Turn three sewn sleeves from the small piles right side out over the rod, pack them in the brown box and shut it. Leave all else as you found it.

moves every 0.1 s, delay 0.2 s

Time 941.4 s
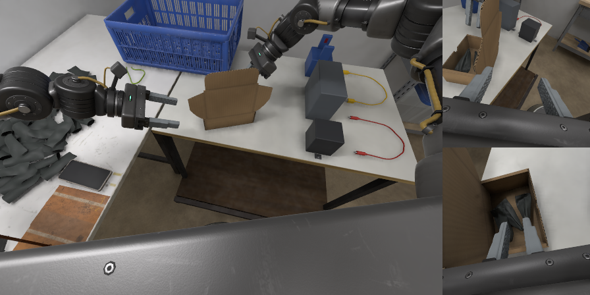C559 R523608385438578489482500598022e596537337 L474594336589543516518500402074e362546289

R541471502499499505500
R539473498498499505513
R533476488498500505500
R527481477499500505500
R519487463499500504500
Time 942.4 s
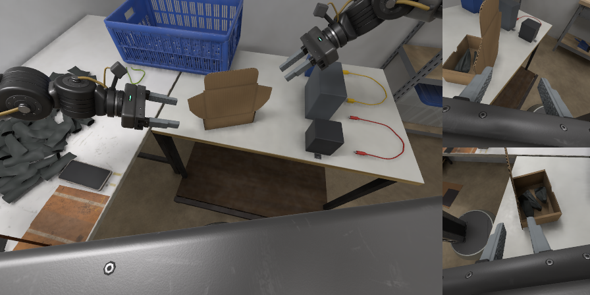C559 R551588370427567487482499598035e628530318 L474593336589543516518500402074e361546290

hold
R488507497 L504504501501500495500
R474515494 L508508503502500489500
R466519494 L508512505503500487500e504528503
R465518494 L508511506503500487500e504526503
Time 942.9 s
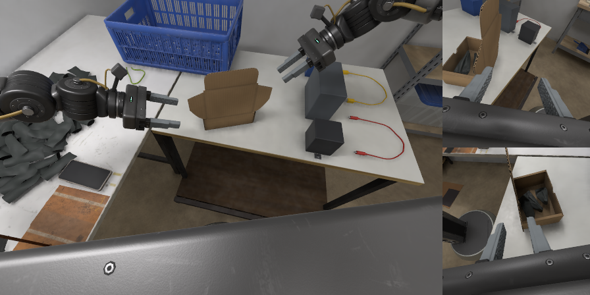C559 R548590369427567487482500598035e628530318 L475595337591539517518500402074e361547290

R468517494 L509510505503500487500
R469518492500500501500 L510510504502500487500
R469517493 L509509504502500487500
R470517494500500500465 L508510505503500487500
R480510497 L508511505503500487500
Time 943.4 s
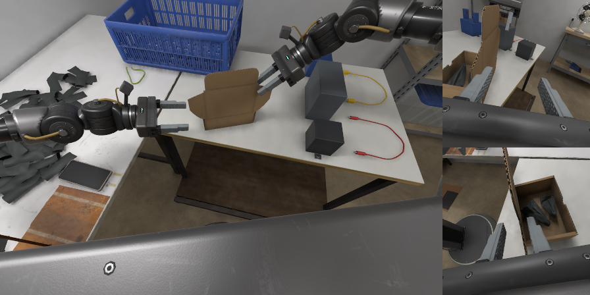C559 R531600366427567486482500598035e622537324 L480600339597516518518500402074e364562291

R492504498 L507510504502500487500
L505506502501500492500
L502502500501499497500
L501500500
hold
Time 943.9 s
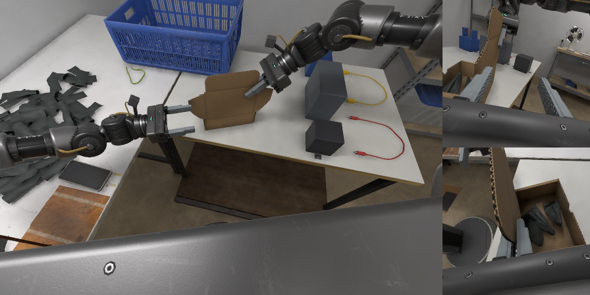C559 R524604364427567486482500598003e618540327 L483604341598497517517500402074e369576292

hold
L498499509
L497499518
L498500522
L500500522
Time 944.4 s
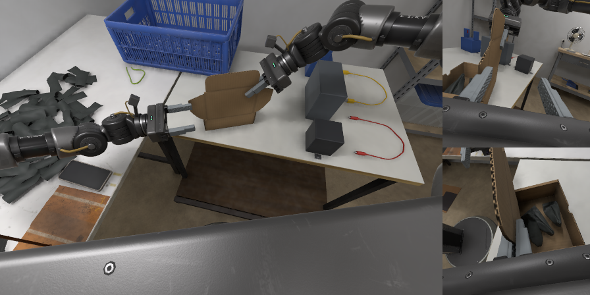C559 R525604364427567486482500598002e619540327 L483604344598496518518500402074e370577292

L504500522
L508500521500500500500
L514500518
L517500514500500500460
L520500510500500500460e517501515
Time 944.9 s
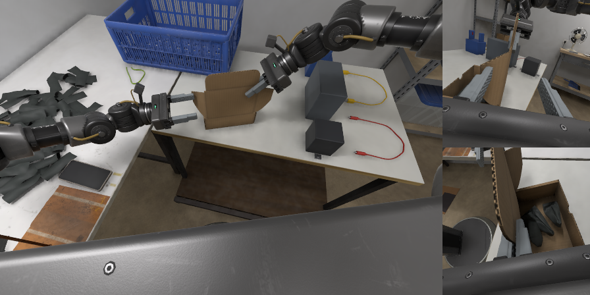C559 R525603365427567488484500599002e619540326 L484604354598496518518500402074e375578297

L521500508500500500460
L522500505500500500461
L521499504
L521499503
L520499503
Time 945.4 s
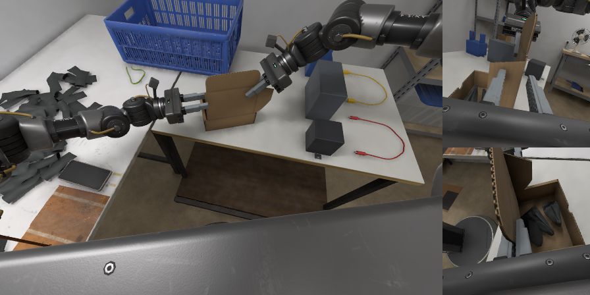C559 R525603364427567485481501598002e618540327 L494604359598496518518500402029e383579304

L518499503
L516500503
L515500503
L513500502
L508500501
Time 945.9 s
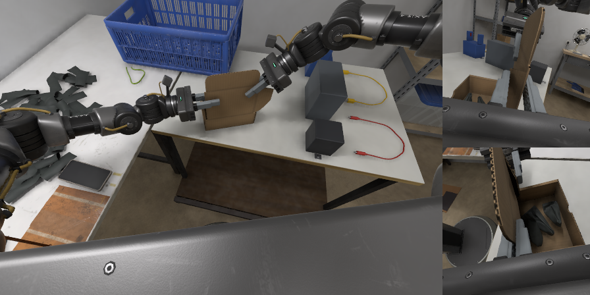C559 R525603364427567486482500598002e618540327 L503604361598496518518500402021e390580308

hold
hold
L500500500500500500478
hold
hold
hold
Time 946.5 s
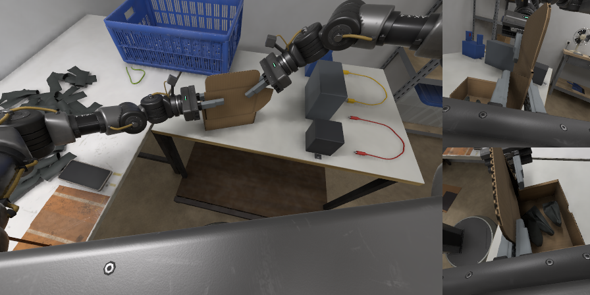C559 R525603364427567486482500598002e618540327 L506604362598496518518500402021e392581309

hold
hold
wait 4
R500499500500500501520
hold
hold
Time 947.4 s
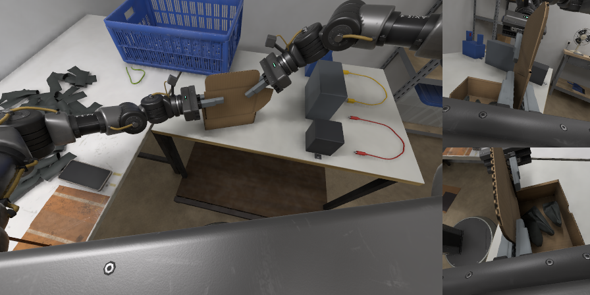C559 R525603364427567487482500598002e619540327 L506604362598496518518500402009e392581309

hold
hold
hold
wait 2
R508495501
R522485504
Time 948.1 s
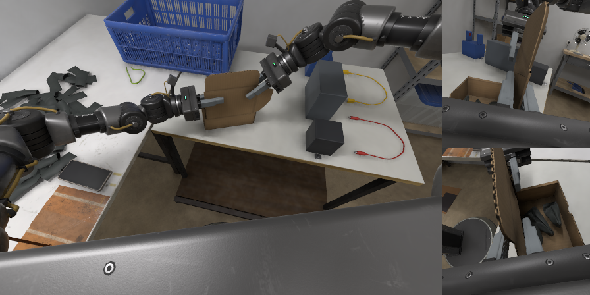C559 R525603364426566487482500598022e619540327 L506604362598496518518500402009e392581309

R533477506
R536475506
R533481500
R529493490499500501500
R522507484499499502478
